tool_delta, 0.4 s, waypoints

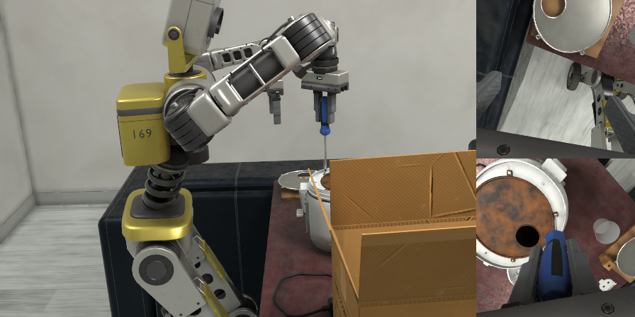R 187 493 1671, -2 100 -1, -77 -1 64, 24. L 74 576 2020, 0 100 0, 6 0 -100, 110. Base. Camera 817, -2 33 94, 100 7 0

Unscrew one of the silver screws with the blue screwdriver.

R499501500501501605476 L500500500
